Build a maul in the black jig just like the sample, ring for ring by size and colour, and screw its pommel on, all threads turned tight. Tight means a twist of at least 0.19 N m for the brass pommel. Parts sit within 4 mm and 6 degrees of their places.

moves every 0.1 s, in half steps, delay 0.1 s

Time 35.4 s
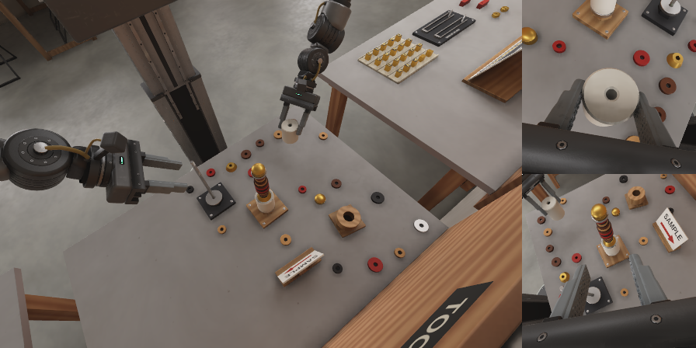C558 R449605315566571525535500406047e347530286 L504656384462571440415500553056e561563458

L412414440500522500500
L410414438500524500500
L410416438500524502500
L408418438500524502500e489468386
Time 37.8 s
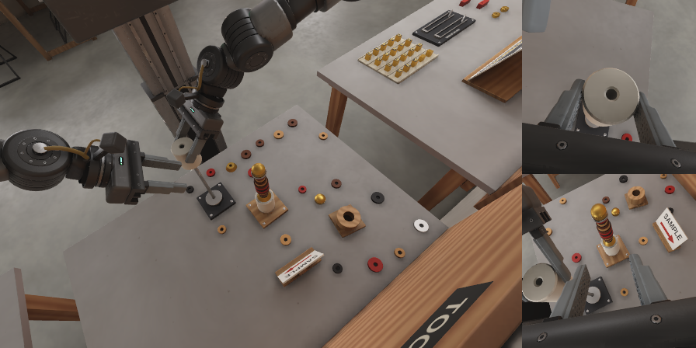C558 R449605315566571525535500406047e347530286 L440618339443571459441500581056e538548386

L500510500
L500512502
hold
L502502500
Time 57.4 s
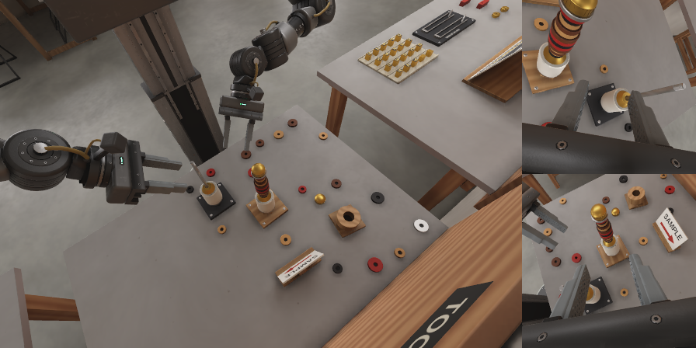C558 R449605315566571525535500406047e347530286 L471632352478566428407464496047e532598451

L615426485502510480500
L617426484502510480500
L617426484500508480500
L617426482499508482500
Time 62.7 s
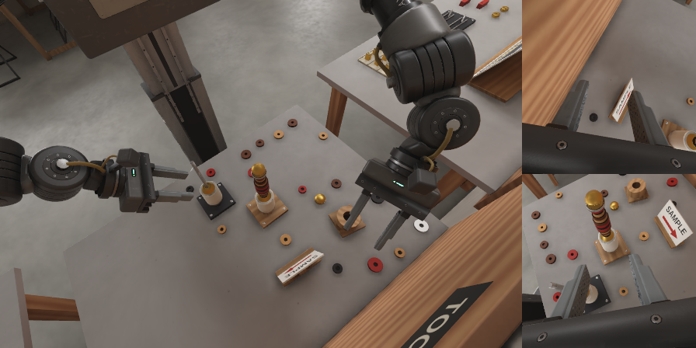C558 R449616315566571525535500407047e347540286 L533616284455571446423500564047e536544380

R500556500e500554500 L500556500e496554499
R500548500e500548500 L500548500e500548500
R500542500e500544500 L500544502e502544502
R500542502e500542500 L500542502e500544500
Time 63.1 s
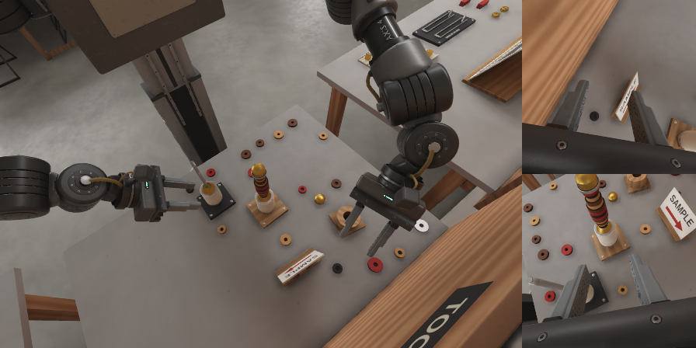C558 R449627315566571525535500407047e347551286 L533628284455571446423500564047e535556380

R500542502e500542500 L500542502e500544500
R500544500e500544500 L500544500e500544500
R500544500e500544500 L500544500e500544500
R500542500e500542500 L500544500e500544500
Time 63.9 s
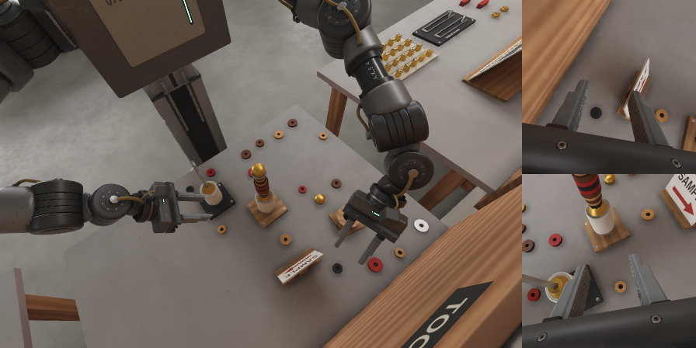C558 R449646315566571525535500407047e347569286 L533646284455571446423500564047e535574380

R500550502e500550500 L500550500e500550500
R500546500e500548500 L500546500e500548500
R500546500e500546500 L500544500e500546500
R500544500e500544500 L500544502e502546500
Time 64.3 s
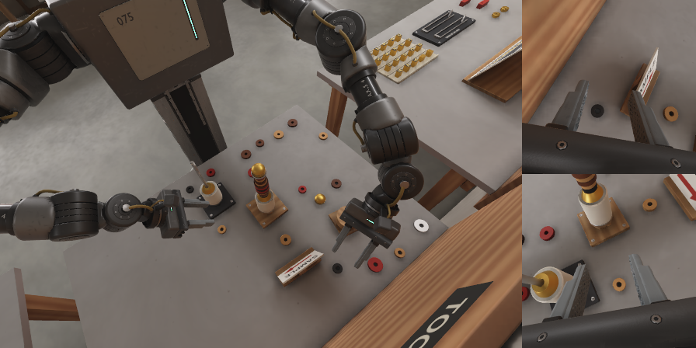C558 R449656315566571525535500407047e347580286 L533656283455571445423500564047e535584380

R500548502e500548500 L500548502e500548500
R500546500e500546500 L500546500e500546500
R500546500e500546500 L500546500e500546500
R500542500e500544500 L500544500e502544500
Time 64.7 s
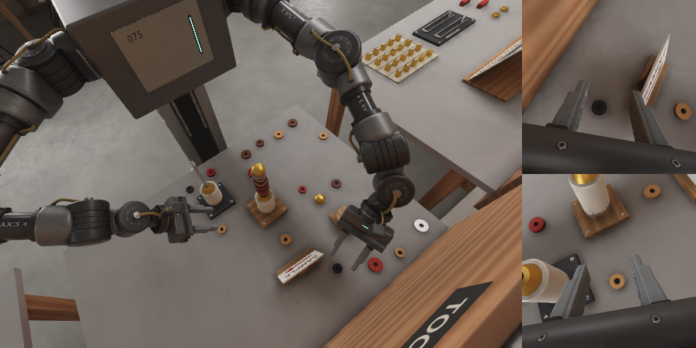C558 R449666315566571525535500406047e347589286 L533666284455571446423500564047e535594380

R500544502e498546500 L500544500e502544500
R500540500e498544500 L500540500e504542503
R500532500e498538500 L500532500e506536503
R500524500 L502524500e504526503
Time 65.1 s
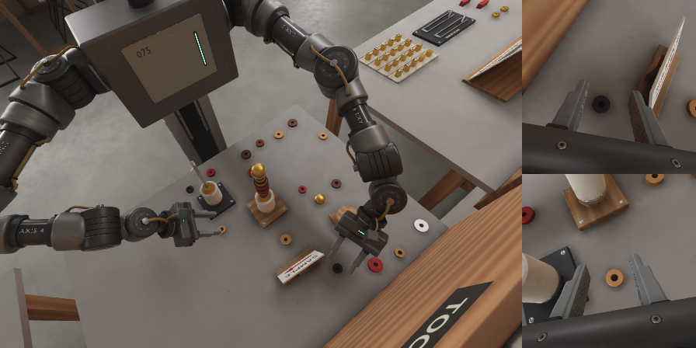C558 R449675315566571525535500406047e347599286 L533675284455571446423500564047e535603380

R500516500 L500514500e498516500
L500506502
hold
hold
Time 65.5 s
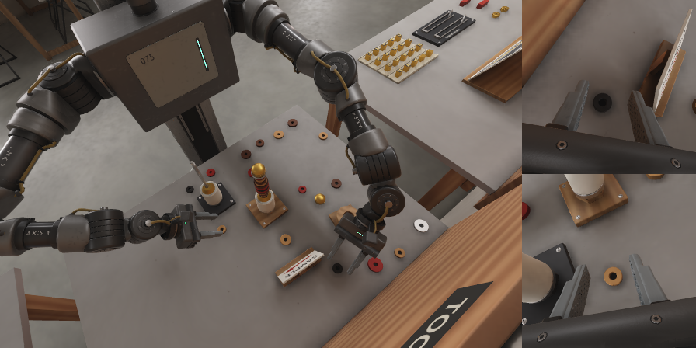C558 R449677315566571525535500406047e347602286 L533677284455571446423500564047e536607380

hold
L498510498
L497520493
L497536493
L497548495
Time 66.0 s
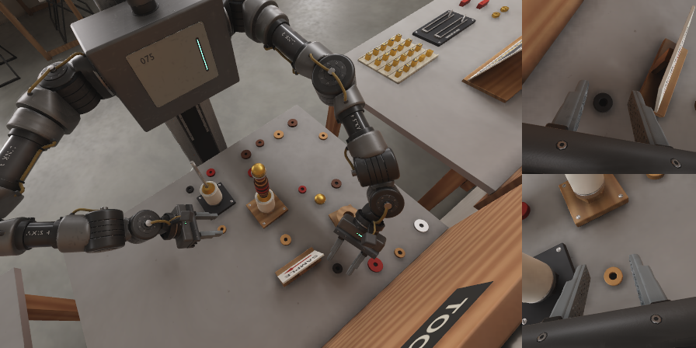C558 R449677315566571525535500406047e347602286 L533679283455571446423500564047e534609379

L498544498
L500530498
L500514500
L500504500
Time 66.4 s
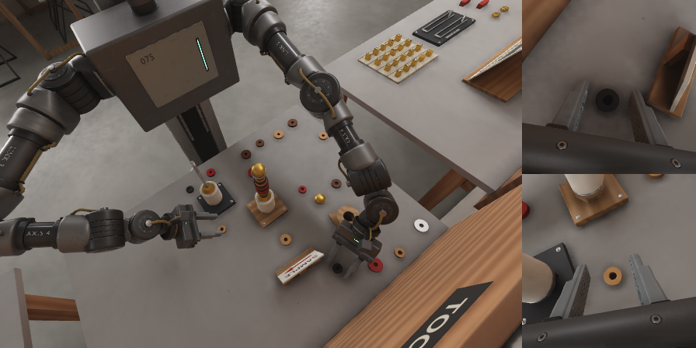C558 R449677315566571525535500406047e347602286 L533687282455571446423500564047e527618376

hold
L500500500500500500460
L500500500500500500460
L500500500500500500460
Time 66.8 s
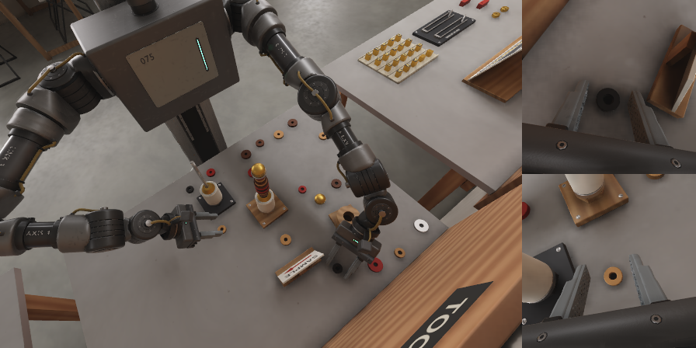C558 R449677315566571525535500406047e347603286 L533688282455571446423500564047e526618376

L500500502500500500460
L498500502500500500472
L500500500
hold
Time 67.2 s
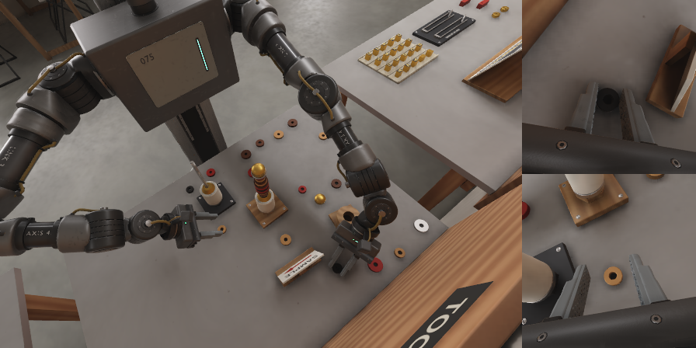C558 R449677315566571525535500406047e347603286 L532688282455571446423500564026e527618376

hold
hold
R500498502 L500498500
R500490502e500492500 L500492500e502490500
R500480500e500480500 L500480500e502480500
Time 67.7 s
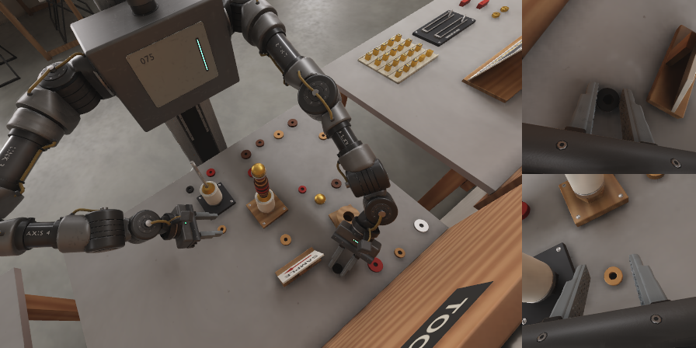C558 R449677315566571525535500407047e347603286 L532688282455571446423500564026e526618376

R500470500e500470500 L500468502e500470500
R500462500e500464500 L500460502e506460503
R500452500e498456500 L500452500e509450504
R500448500e498454500 L500450502e509448504
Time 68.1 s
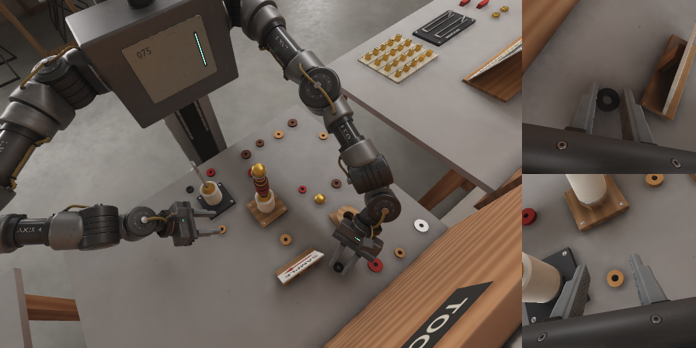C558 R449671315566571525535500406047e346597286 L532682282455571445423500564026e527612376

R502454500e500456500 L500454502e506454503
R502460500e500460500 L500458500e500460500
R500464500e500462500 L500464500e496464499
R500460500e500460500 L500462500e498462500
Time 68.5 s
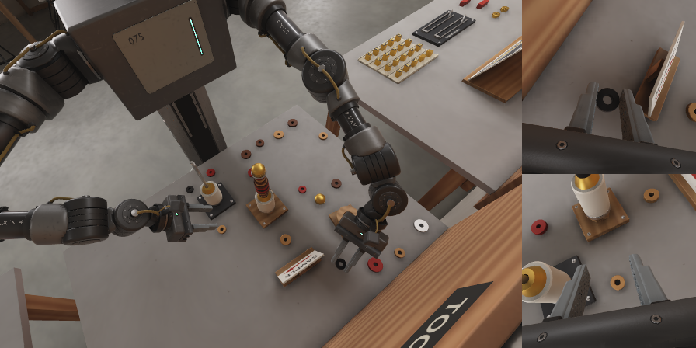C558 R449661315566571525535500406047e346588286 L532672282455571445423500564026e528602377

R500456500e498458500 L500458502e502458500
R500458502e500460500 L500456500e502458500
R500462502e500460500 L500460500e500460500
R500458500e500458500 L500460500e498458500
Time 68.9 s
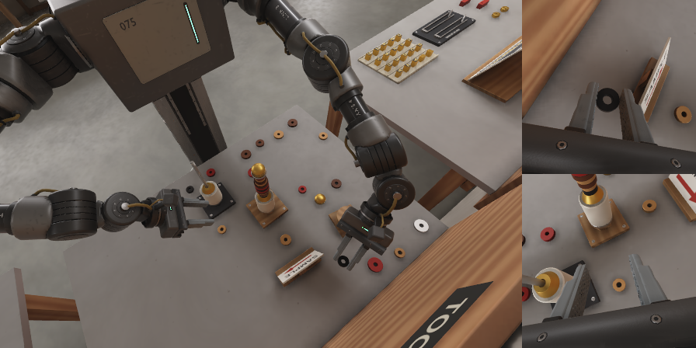C558 R449653315566571525535500406047e346579286 L533663282455571445423500564026e528593377

R500456500e500456500 L500456500e498456500
R500456500e500454500 L500454502e500456500
R500458500e500456500 L500456502e500458500
R500462500e500462500 L500462500e498462500
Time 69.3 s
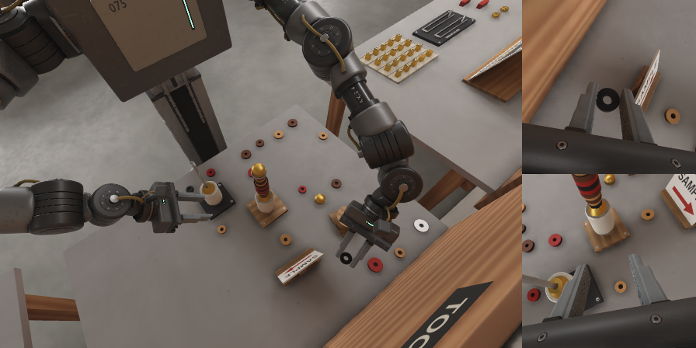C558 R449644315566571525535500406047e346570286 L533654282455571445423500564026e528584377

R500456500e498458500 L500458500e498458500
R500456500e500456500 L498458500e500456500
R500456500e500454500 L500456500e500456500
R500456502e500456500 L500454502e500456500
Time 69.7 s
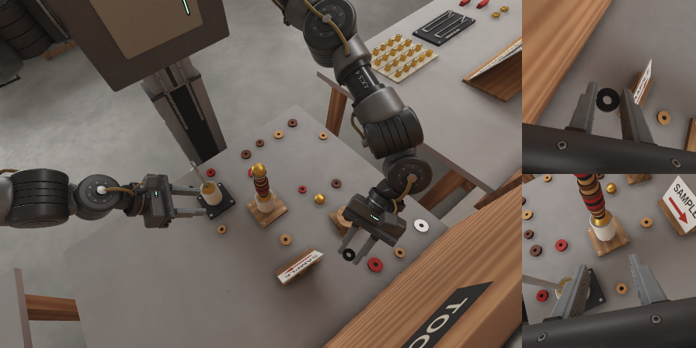C558 R449635315566571525535500406047e346561286 L533646282455571445423500564026e528575377

R500458500e500458500 L500458502e500458500
R500458500e500460500 L500458500e500458500
R500458500e500458500 L500460500e498460500
R500464500e500460500 L500462500e494464499
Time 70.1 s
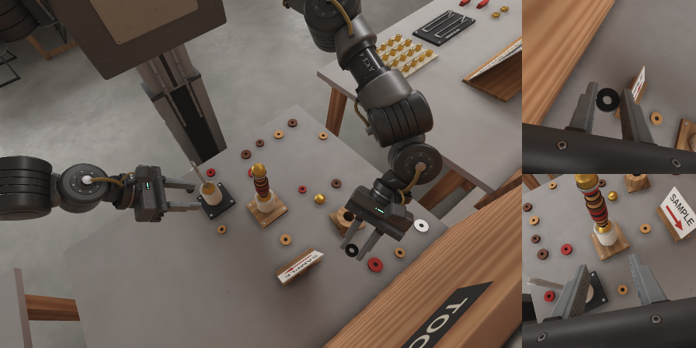C558 R449626315566571525535500406047e346552286 L532637282455571446423500564026e528566377

R500476500e502470500 L500474502e489478496
R500484500e502482500 L500484500e491486496
Re500494500 Le496496499
R500498500
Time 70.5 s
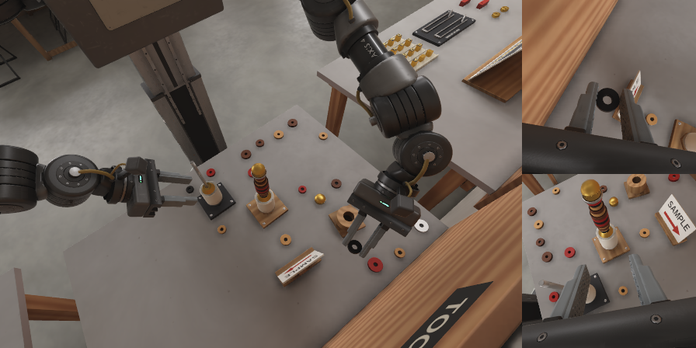C558 R449620315566571525535500407047e347546286 L532631283455571445423500564026e526561376

hold
hold
hold
R500512502 L492490500
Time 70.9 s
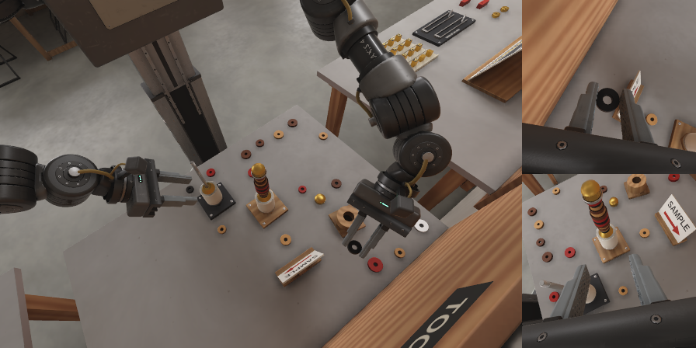C558 R449620315566571525535500406047e347546286 L532631282455571446423500564026e526561376

R500532500500498500500 L480482500
R500562500500494500500 L456470504500502500500
R500588500500488500500 L433460510500504500500
R500612502500484500500e536560503 L408448521500506500500
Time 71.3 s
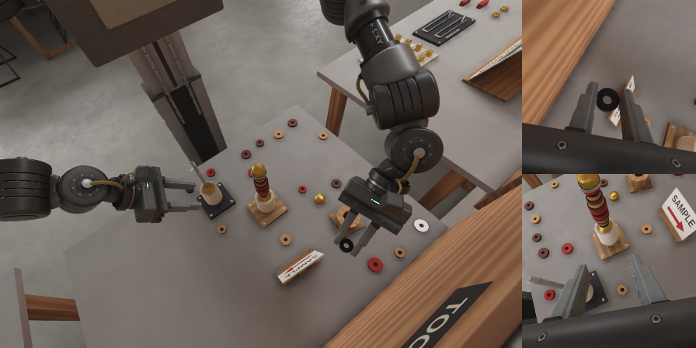C558 R449630315565571527538500408047e348550286 L526627283455571446423500564026e532555379

R500626502500482498500e544566506 L394442535500508500500
R500634502500480498500e553572510 L387442550500510502500
R498634502498480500500 L386446562502510502500
R498620502498484500500 L392456575502510502500
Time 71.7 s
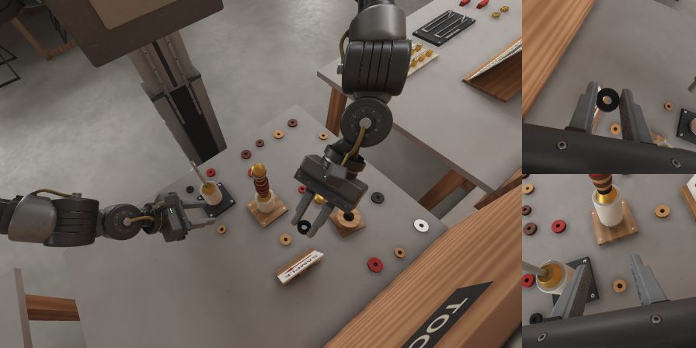C558 R449656315561570537551501414047e357563288 L504615291453571448426501568026e543543386

R498602502498488500500 L396462584502512500500
R500574500500492500500 L400468595500512502500
R500544500 L405476602502512502500
R500520500 L412486609502510502500
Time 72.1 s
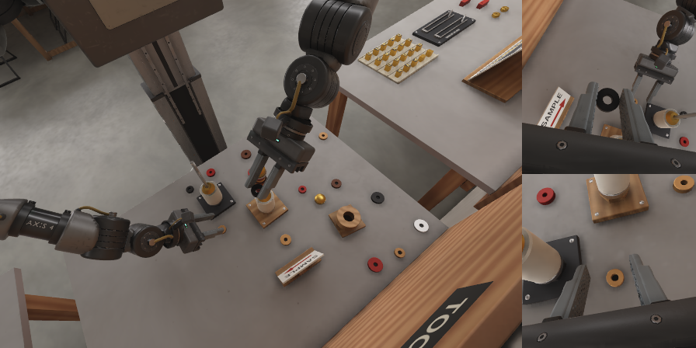C558 R449676315558570542558500419047e367577292 L483608308449571451431501573026e549537392

R500504500498500502500 L416494610502510500500
L419508613502510500500
L422522609502510500500
L419542596500510502500
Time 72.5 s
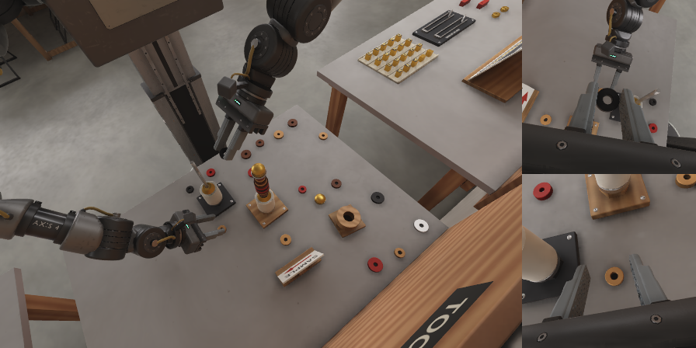C558 R449677315557571541558500419047e368578292 L466607331446571455436500577026e552537397

R500500500 L416558578500510502500
L423564542e464564465
L435560512500504500500
L456546494
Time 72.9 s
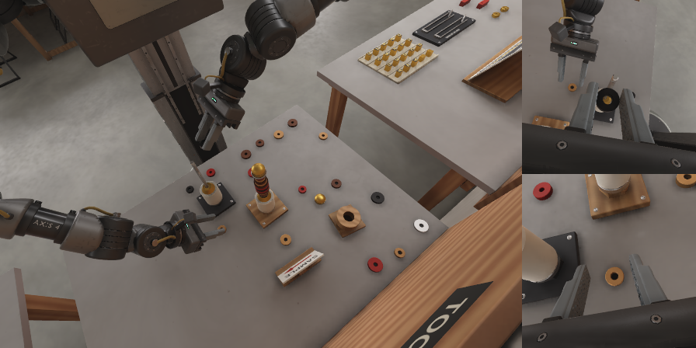C558 R449677315557571541558500419047e368578292 L450619344443570458440500580026e548549393

L473530491500502500500
L489512494
hold
hold
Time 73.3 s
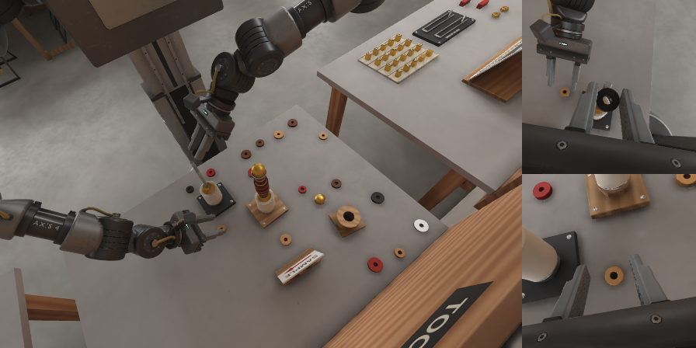C558 R449677315557571541558500419047e368578293 L445624343442570458441500581026e543556388

hold
L493500495
L484502489
L481504484
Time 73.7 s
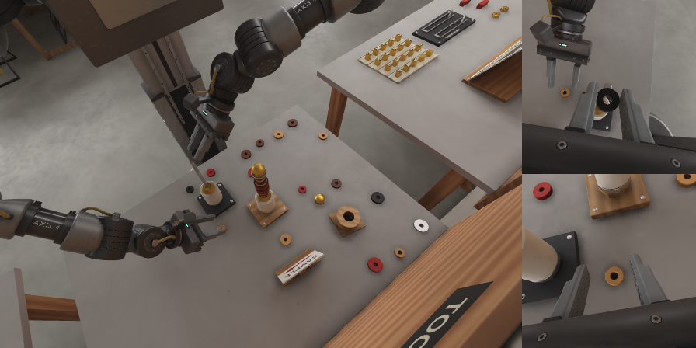C558 R449677315557571541558500419047e368578293 L444624342442570458441500581026e543556388

L479504484
L484506489
L491508494
L498510498
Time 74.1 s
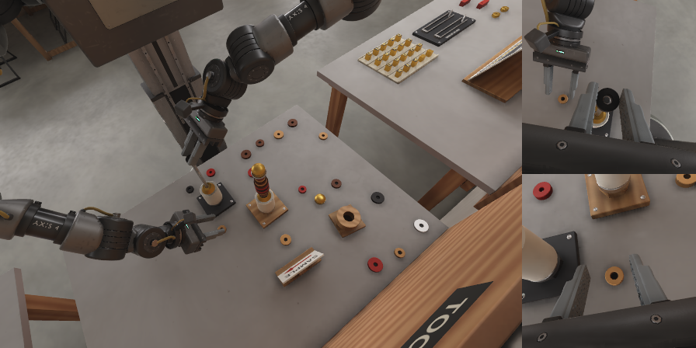C558 R449677315557571541558500419047e368578293 L440626339443570458441500581026e539557385

L500510500
L500510500
L500510500
L500508500
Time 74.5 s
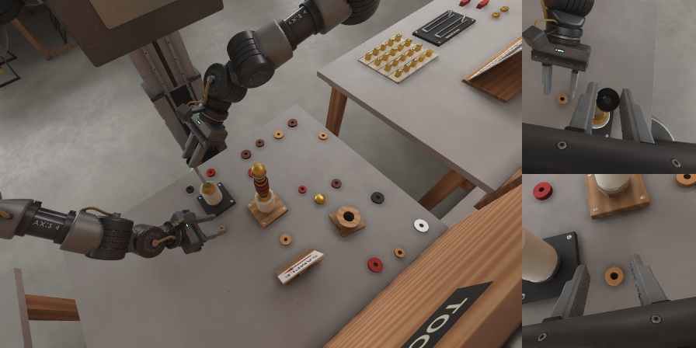C558 R449677315557571541558500419047e368578293 L440628339442570458441500581026e538559385

hold
hold
hold
L500506502
L500518502
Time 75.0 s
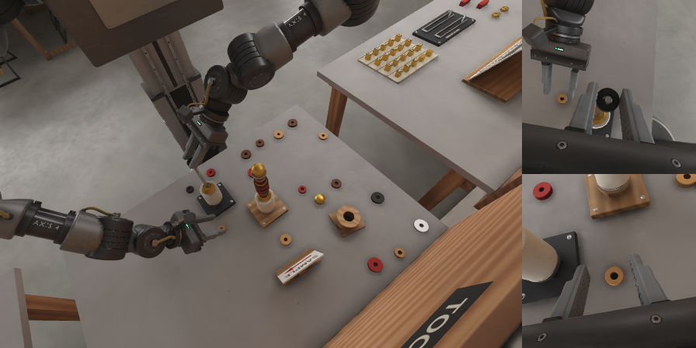C558 R449677315557571541558500419047e368578293 L440629339442570458441500581026e538560385

L500544500
R500502500 L502568500
R504508503 L502592500e485564515
R505518505 L502602500500500500500e481568517
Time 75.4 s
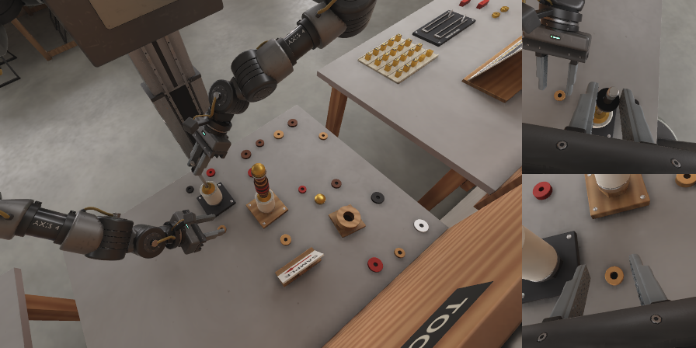C558 R449677315557571541558500419047e368578293 L440639339442570459442500581026e537567387

R505536505 L500596500
R504548503500500498500 L500582502
R504542503 L500554502
R502530500500500500460 L500530500500500498515
